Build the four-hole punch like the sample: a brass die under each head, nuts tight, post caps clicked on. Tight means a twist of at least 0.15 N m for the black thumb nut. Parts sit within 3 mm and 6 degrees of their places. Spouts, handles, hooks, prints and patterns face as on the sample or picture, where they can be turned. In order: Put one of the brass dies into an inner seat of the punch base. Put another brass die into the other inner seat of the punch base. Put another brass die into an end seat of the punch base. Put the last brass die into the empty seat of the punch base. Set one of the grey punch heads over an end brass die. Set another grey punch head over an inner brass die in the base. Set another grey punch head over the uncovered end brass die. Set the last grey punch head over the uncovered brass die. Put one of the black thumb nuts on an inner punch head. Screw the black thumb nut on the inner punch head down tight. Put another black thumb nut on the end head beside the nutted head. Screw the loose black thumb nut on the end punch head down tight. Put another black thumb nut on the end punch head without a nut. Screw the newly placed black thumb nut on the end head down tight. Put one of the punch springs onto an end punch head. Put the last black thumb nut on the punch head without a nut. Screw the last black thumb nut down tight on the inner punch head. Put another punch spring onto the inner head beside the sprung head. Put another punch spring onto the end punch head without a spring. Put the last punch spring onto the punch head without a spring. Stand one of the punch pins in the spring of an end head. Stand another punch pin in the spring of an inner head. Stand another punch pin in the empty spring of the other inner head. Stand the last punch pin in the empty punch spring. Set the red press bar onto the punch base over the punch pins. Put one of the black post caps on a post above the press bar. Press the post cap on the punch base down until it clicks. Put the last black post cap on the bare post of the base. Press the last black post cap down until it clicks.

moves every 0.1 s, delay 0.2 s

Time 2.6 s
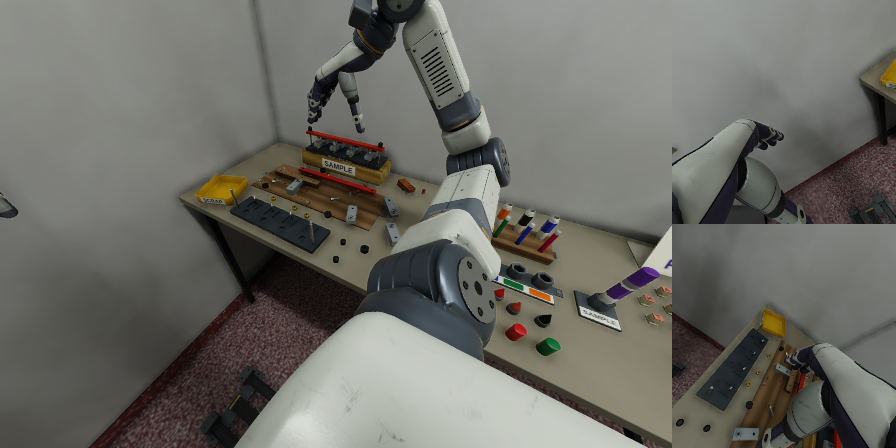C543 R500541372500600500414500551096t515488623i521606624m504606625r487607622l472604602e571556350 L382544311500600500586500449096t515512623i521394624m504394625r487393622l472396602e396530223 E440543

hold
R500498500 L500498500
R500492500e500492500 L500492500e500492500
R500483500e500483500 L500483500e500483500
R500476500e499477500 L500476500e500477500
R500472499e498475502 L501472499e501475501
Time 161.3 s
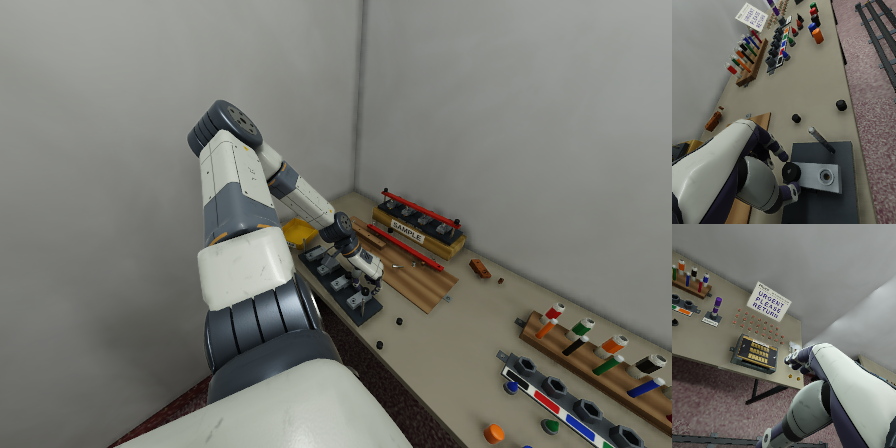C536 R615543140500600500592500539096t515488623i521606624m504606625r487607622l472604602e555558097 L523638356500600500406500535018t515476625i515431626m506456574r490460566l479461559e451528354 E567536

L490499501
L486500482
L496500478i500501500
L509500486i501505499
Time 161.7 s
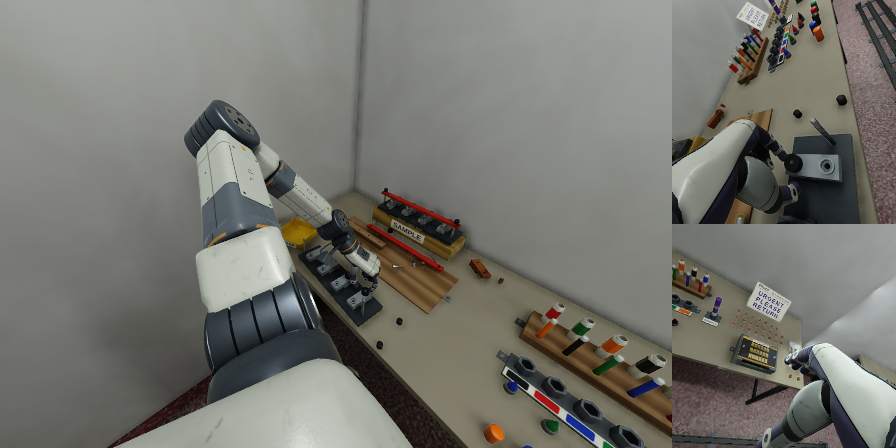C536 R615543140500600500592500539096t515488623i521606624m504606625r487607622l472604602e554558096 L520638356500600500406500535020t515476625i514426626m506456574r490460566l479461559e448527353 E567536

L520500506
L520501522
L505501522
L490500512i500499500
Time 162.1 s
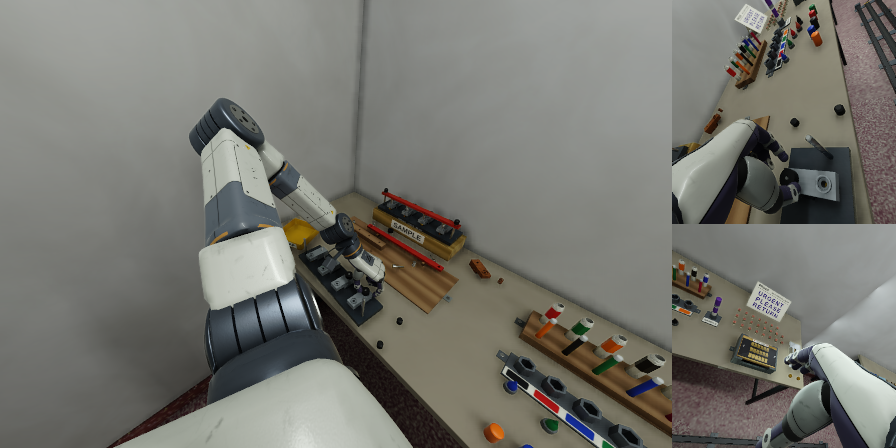C536 R615543140500600500592500539096t515488623i521606624m504606625r487607622l472604602e555558097 L526638357500600500406500535021t517479625i515431625m506456574r490460566l479461559e453528356 E567536

L479499492
L480499479
L496500485
L510501499i500506500
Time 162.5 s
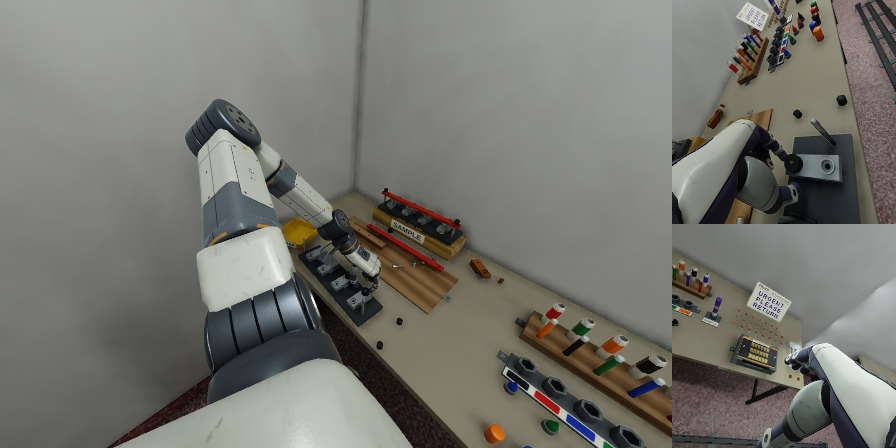C536 R615543140500600500592500539096t515488623i521606624m504606625r487607622l472604602e555558097 L520638356501600500406500535021t515476625i515426626m506456574r490460566l479461559e449527353 E567536

L512501506
Li500501500
hold
L500500499
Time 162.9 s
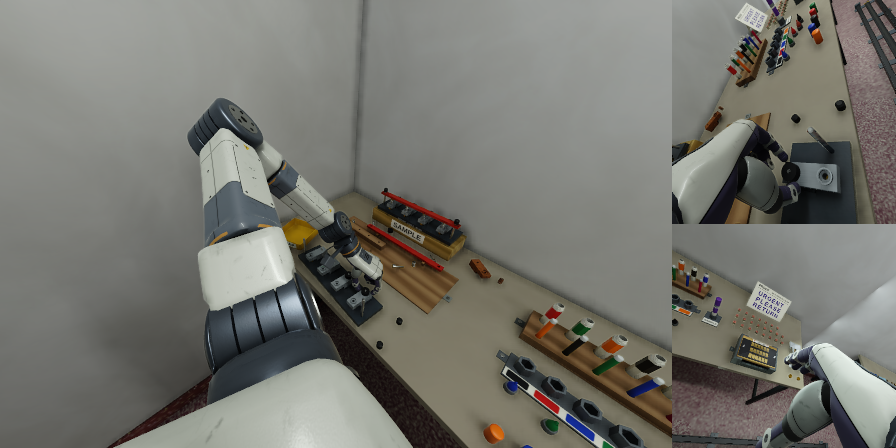C536 R615543140500600500592500539096t515488623i521606624m504606625r487607622l472604602e554558096 L523638356500600500406500535018t515476625i515431626m506456574r490460566l479461559e451527354 E567536

hold
hold
hold
hold
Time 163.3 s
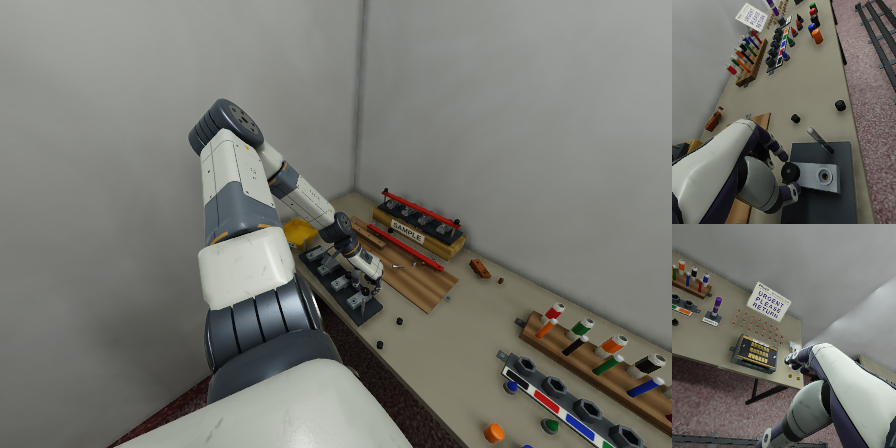C536 R615543140500600500592500539096t515488623i521606624m504606625r487607622l472604602e555558097 L523638356500600500406500535018t515476625i515430625m506456574r490460566l479461559e451527355 E567536

L500500501
hold
hold
hold
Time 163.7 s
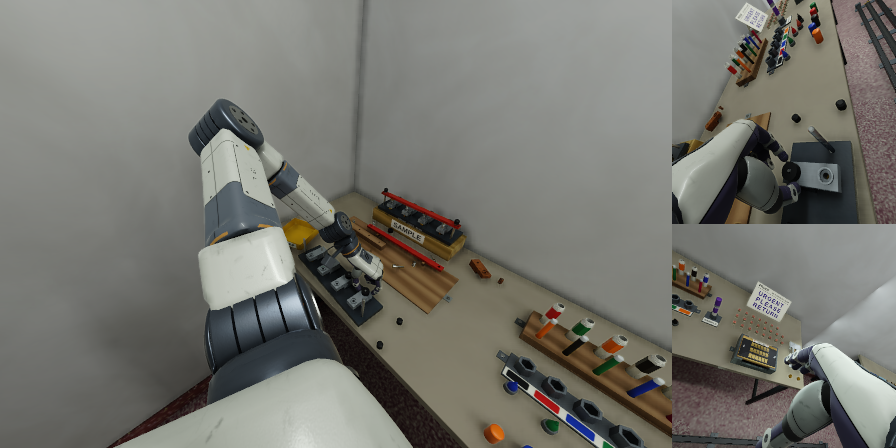C536 R615543140500600500592500539096t515488623i521606624m504606625r487607622l472604602e555558097 L523638356500600500406500535018t515476625i515430625m506456574r490460566l479461559e451527355 E567536

L499499508
L497499513
L490499500
L486500484
L497500486
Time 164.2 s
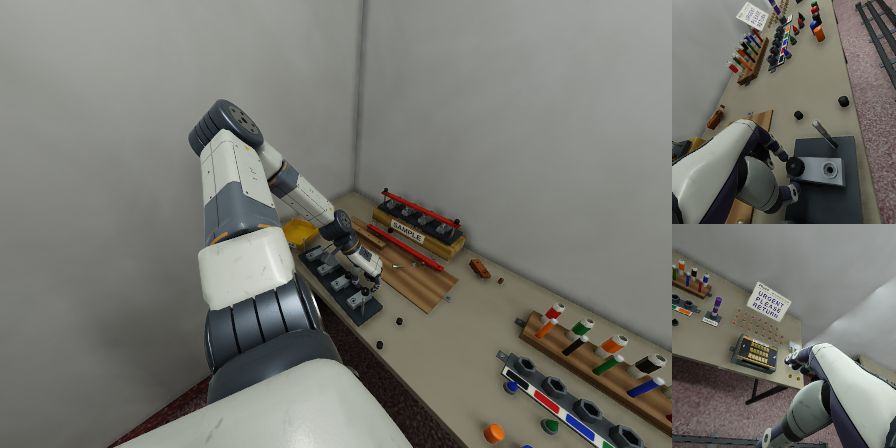C536 R615543140500600500592500539096t515488623i521606624m504606625r487607622l472604602e555558097 L522638359500600500406500535018t515476625i515430625m506456574r490460566l479461559e450527354 E567536

L509501496i501505499
L511501504i501505499
Li500502500
hold
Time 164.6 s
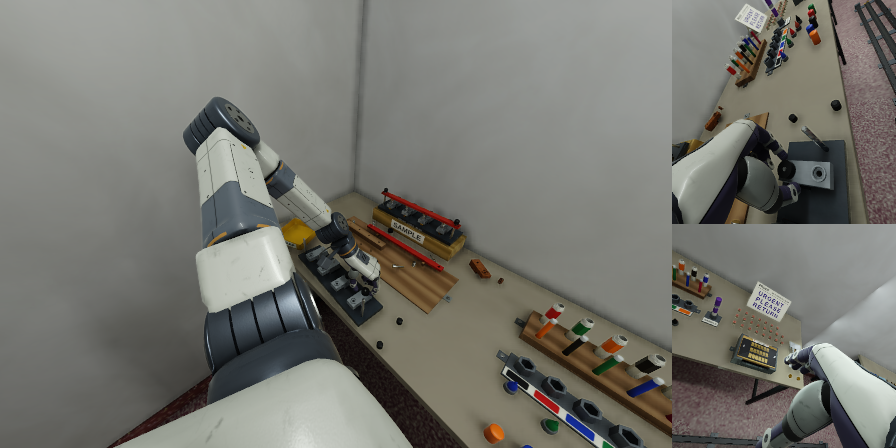C536 R615543140500600500592500539096t515488623i521606624m504606625r487607622l472604602e555558097 L523638356500600500406500535018t515476625i515430625m506456574r490460566l479461559e451527355 E567536

Li499500500
L500499499
Lt500495500i500505500
L501500500
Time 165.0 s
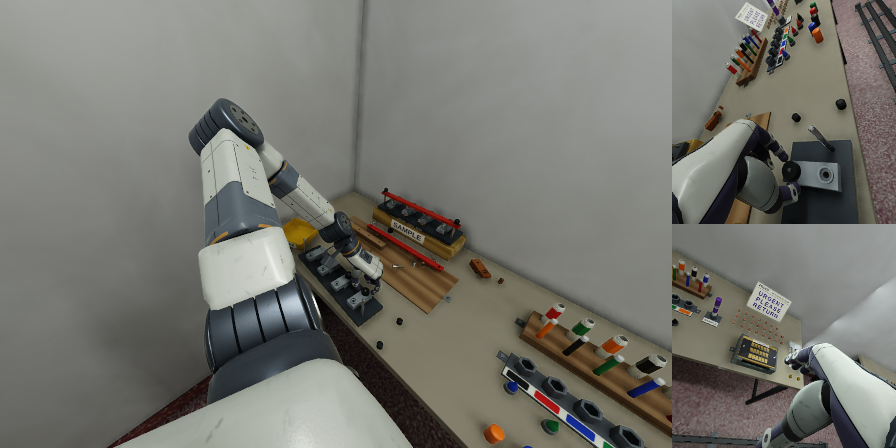C536 R615543140500600500592500539096t515488623i521606624m504606625r487607622l472604602e555558097 L523638356500600500406500535018t515476625i515431625m506456574r490460566l479461559e451527354 E567536

Lt500495500i500505500
Li500505500
Lt500500499i501505500
Lt501488497i502512497m500500499r500500499l500500499
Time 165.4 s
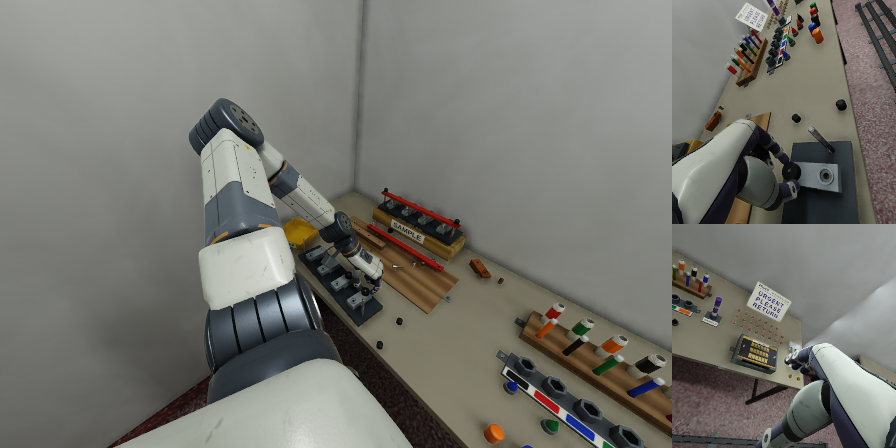C536 R615543140500600500592500539096t515488623i521606624m504606625r487607622l472604602e555558097 L523638356500600500406500535012t515472625i515435626m506456574r490460566l479461559e451527354 E567536

Lt502475492i504523491m500500497r500500497l500500497
Lt504466486i506531485
Lm500500497r500500497
Lt504466485i506531484m500500497r500500497l501499498
Lm500500497l501499498
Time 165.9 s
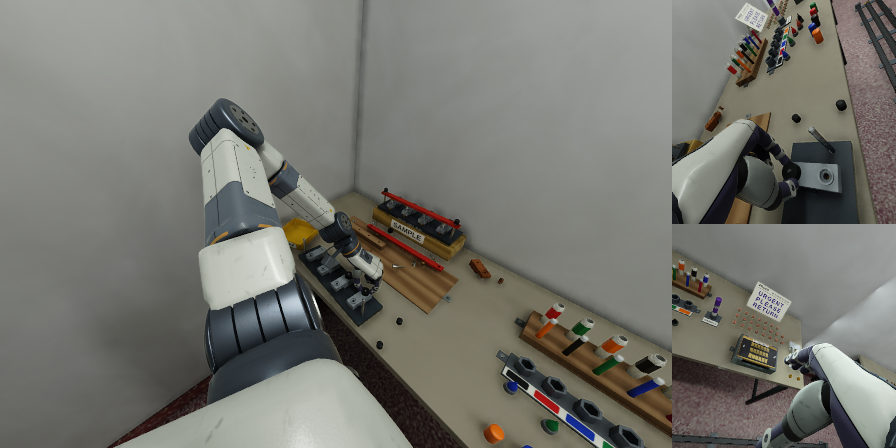C536 R615543140500600500592500539096t515488623i521606624m504606625r487607622l472604602e555558097 L523638356500600500406500535009t515470624i515438625m506456571r490460563l479461557e451527354 E567536

Lm500500497r500500497l500499498
hold
L500500500500501500500t505467486m500500497r500500497l500500498
L500500500500507500500
L500500500500515500500m500500497r499499498l500499498e500507503
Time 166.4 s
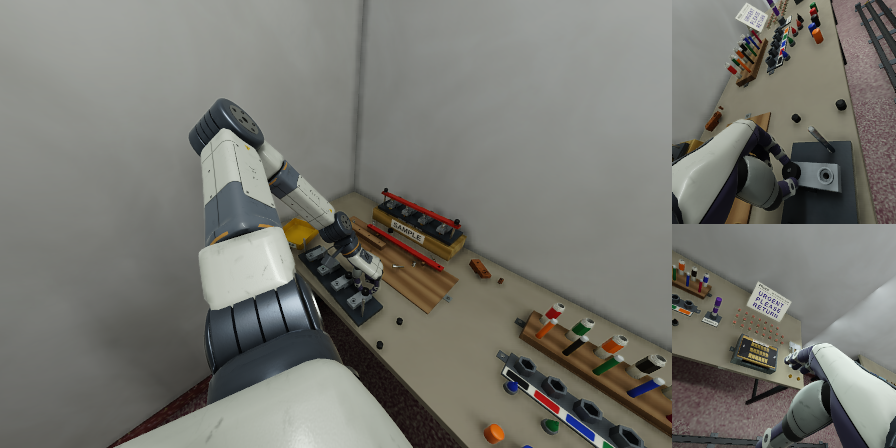C536 R615543140500600500592500539096t515488623i521606624m504606625r487607622l472604602e555558097 L523638356500600500406500535008t515470624i516438625m507456567r491460559l479459554e451527354 E567536

L500500499500519500500
L500499499500520500500m500499498l500499499
L499500499499519500500m500499498r500499499
L500500499499519500500
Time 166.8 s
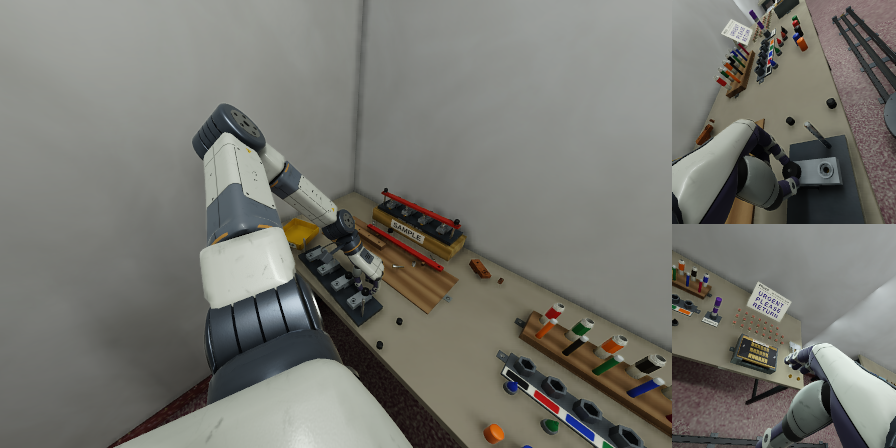C536 R615543140500600500592500539096t515488623i521606624m504606625r487607622l472604602e555558096 L523638356500600500416500554008t517470624i516438625m507456564r490459557l478458552e452531356 E567536

L500499499500519500500
L499500499500520500500t501466486r500498499
L499500499500520500500
L499499499500520500500
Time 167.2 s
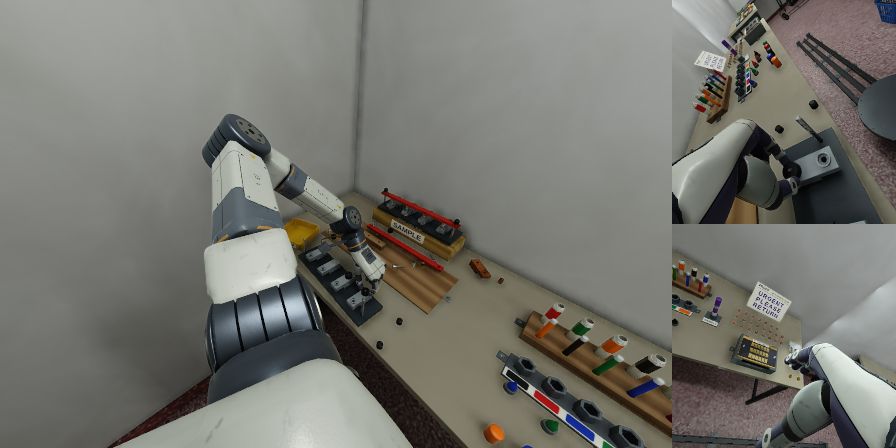C536 R615543140500600500592500539096t515488623i521606624m504606625r487607622l472604602e554558096 L523638356500600500433500575009t518470624i515438625m507455562r490459556l478458551e453536358 E567536

L499499499500519500500
L499500499500519500500
L499500499500520501500t498468486i506533484
L499500499500519501500
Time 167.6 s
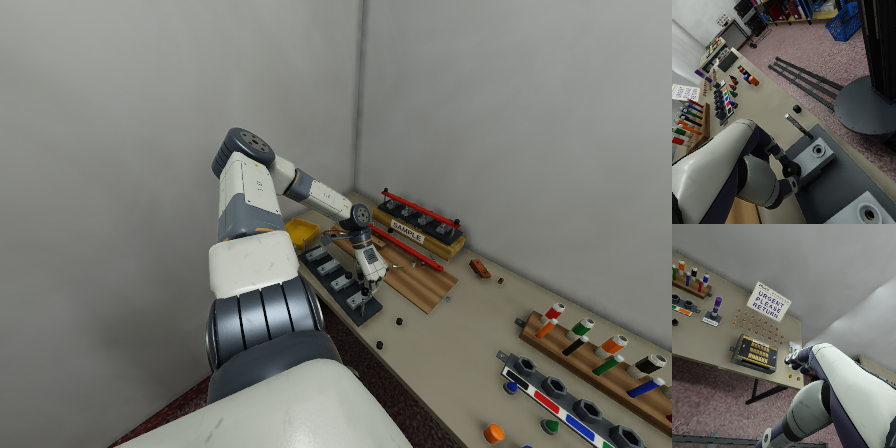C536 R615543140500600500592500539096t515488623i521606624m504606625r487607622l472604602e554558096 L523638356501600500456500590008t519469624i515437625m507455562r490457556l478458551e454543360 E567536

L498500499500514500500
L498500499500510500500
L498500499500508500500
L499499500500507500500
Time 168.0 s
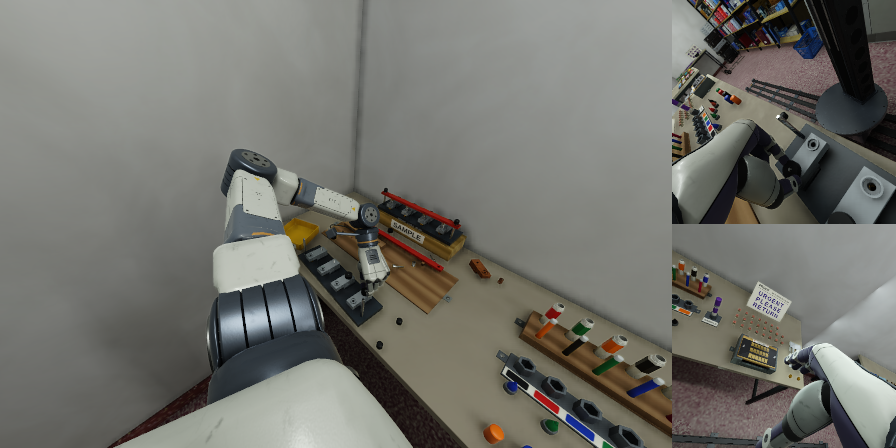C536 R615543140500600500592500539096t515488623i521606624m504606625r487607622l472604602e554558096 L523638356501600500478500598008t519469624i515437625m507455562r490457556l478458551e454552360 E567536

L499499500500507500500t495468486
L499500500500507500500
L499500500500507500500
L500500500500499500500
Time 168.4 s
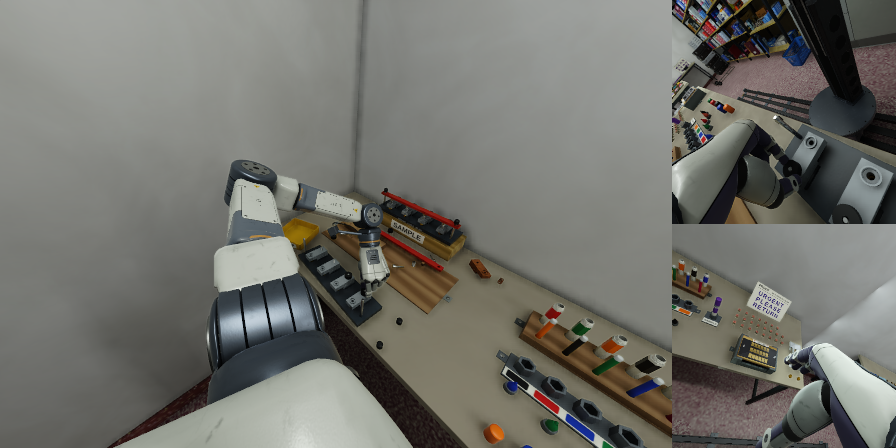C536 R615543140500600500592500539096t515488623i521606624m504606625r487607622l472604602e554558097 L523638356501600500487500599008t520469624i515437625m507455562r490457556l478458551e453557360 E567536

hold
Lt493469486
hold
R500500500 L500500500
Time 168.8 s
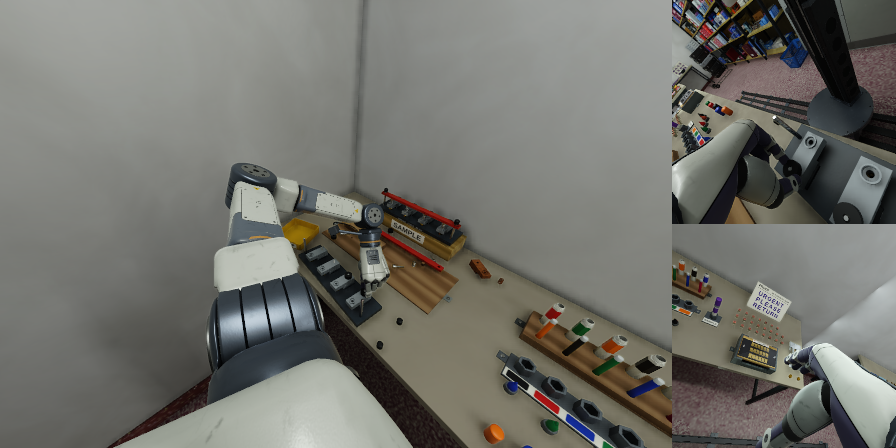C536 R615543140500600500592500539096t515488623i521606624m504606625r487607622l472604602e555558097 L523638356500600500487500599008t520469624i515437625m507455562r490457556l478458551e453557361 E567536

Lt496476491i504527489
Lt497492498i501510498
Lt500501500i499499500
Lt499503500i496497499
L499500500t499505499i499495499
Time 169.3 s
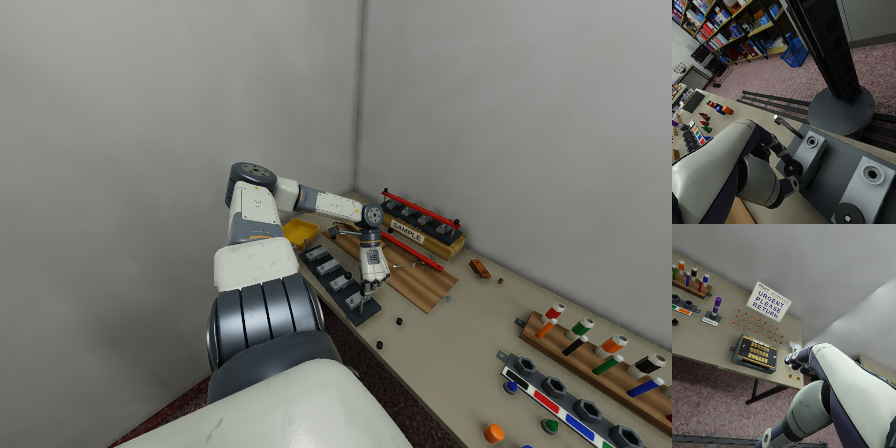C536 R615543140500600500592500539096t515488623i521606624m504606625r487607622l472604602e554559097 L523638356501600500487500599010t521470625i516436626m507455562r490457556l478458551e453557361 E567536

Lt496507499i499494499m500501505r500502504l500501501
R500500500 Lt496505500i500497500m500502507r500501504l501502505
Lt496502500i500499500m500501508r500502507l500501504
Li500501500m500500506l500501503
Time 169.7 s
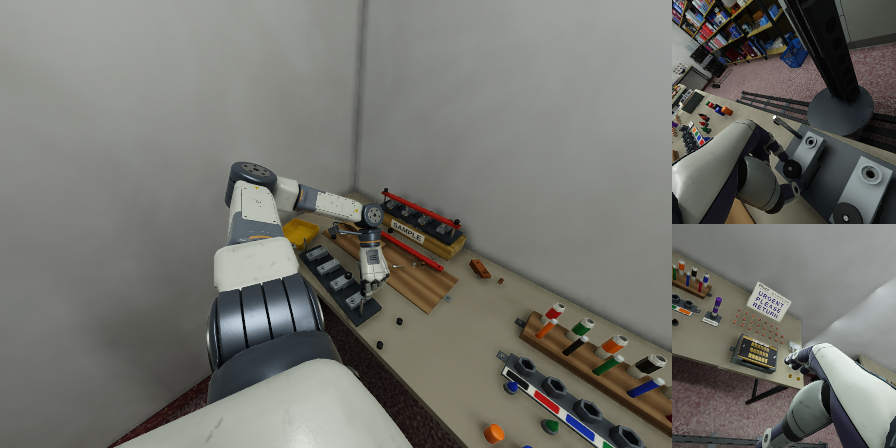C536 R615543140500600500592500539096t515488623i521606624m504606625r487607622l472604602e554559097 L523638356501600500488500599019t518476624i515430625m507456567r490459559l478459553e453556361 E567536

Lt499499500m500500505r500500503l500500502
L500498500m500500502r500500502
L500492500m500500502r500500502l500500502
L499486504500499500500t499502500i500498500
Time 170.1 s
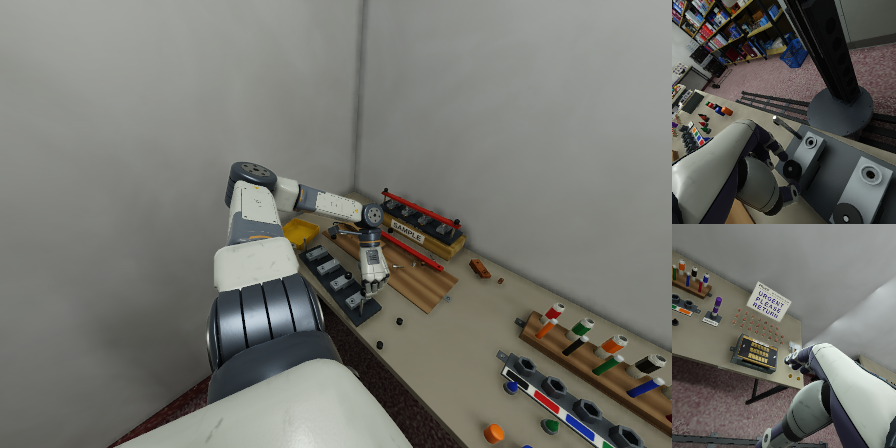C536 R614543140500600500592500539096t515488623i521606624m504606625r487607622l472604602e555559097 L523638356501600500488500599018t516476624i515430625m507457573r490459564l478460557e454556361 E567536

L494484519500494499500r500500502l500500502
L488486535500489498500
L486490543501485497500
L486495543501483496500l501501501
